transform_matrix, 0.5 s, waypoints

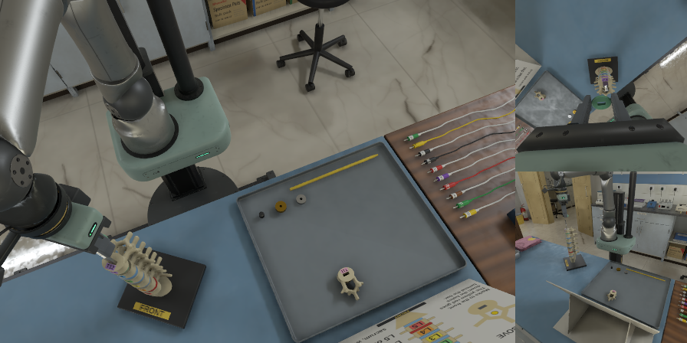R 467 -85 384, 0 1 -100, -62 -79 0, 36. Base. Camera 732 115 904, -47 12 -87, 37 92 -7
matrix: 0.785 -0.619 -0.003 0.467 -0.619 -0.785 0.006 -0.085 -0.005 -0.003 -1.000 0.384; gripper: 0.036
base: 0.000 0.000 0.000

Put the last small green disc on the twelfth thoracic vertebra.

matrix: 0.785 -0.620 -0.005 0.467 -0.620 -0.785 0.001 -0.100 -0.004 0.002 -1.000 0.367; gripper: 0.000
